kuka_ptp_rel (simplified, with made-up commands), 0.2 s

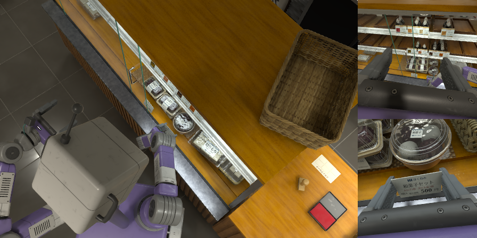R joints -4 105 4 66 56 -65 154, 541 -107 36, 60 -53 -61, -66 -75 0, 83. L joints -17 -50 -14 124 14 46 123, 277 234 780, 82 -50 -29, -56 -81 -20, 94. Torso joints 278. Camera -137 -215 1922, 37 3 -93, 15 -99 3

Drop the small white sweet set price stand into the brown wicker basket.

R: PTP_REL {A1 -1.55, A2 -3.23, A3 1.28, A4 6.07, A5 0.65, A6 -2.87, A7 1.82}
R: GRIP(80.0)
